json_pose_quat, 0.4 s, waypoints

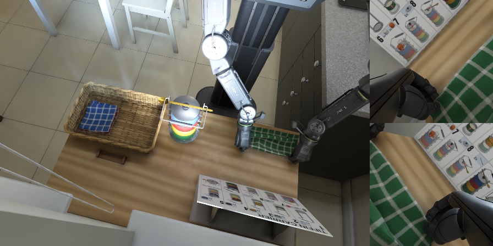R 395 53 12, -7 -1 -100, 97 25 -7, 0, tips 13 36 102, 19 47 104, 5 47 104, -8 35 48, -18 35 43. L 400 282 13, -7 1 -100, -99 12 7, 0, tips 13 -34 104, 20 -47 105, 5 -46 105, -8 -36 47, -19 -35 43. Base. Camera 839 -158 1069, -42 -6 -91, -22 97 4
{"right": {"position": [0.395, 0.053, 0.012], "rotation": [0.023, -0.614, -0.789, 0.026], "gripper": 0.000, "thumb": [0.013, 0.036, 0.102], "index": [0.019, 0.047, 0.104], "middle": [0.005, 0.047, 0.104], "ring": [-0.008, 0.035, 0.048], "little": [-0.018, 0.035, 0.043]}, "left": {"position": [0.400, 0.282, 0.013], "rotation": [0.023, 0.664, -0.747, -0.026], "gripper": 0.000, "thumb": [0.013, -0.034, 0.104], "index": [0.020, -0.047, 0.105], "middle": [0.005, -0.046, 0.105], "ring": [-0.008, -0.036, 0.047], "little": [-0.019, -0.035, 0.043]}, "base": [0.000, 0.000, 0.000]}

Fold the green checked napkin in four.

{"right": {"position": [0.394, 0.054, 0.021], "rotation": [0.015, -0.614, -0.789, 0.022], "thumb": [0.014, 0.039, 0.101], "index": [0.019, 0.045, 0.104], "middle": [0.005, 0.046, 0.104]}, "left": {"position": [0.398, 0.282, 0.022], "rotation": [0.018, 0.664, -0.747, -0.019], "thumb": [0.014, -0.042, 0.101], "index": [0.019, -0.042, 0.103], "middle": [0.004, -0.043, 0.103], "ring": [-0.008, -0.035, 0.048], "little": [-0.018, -0.035, 0.043]}}
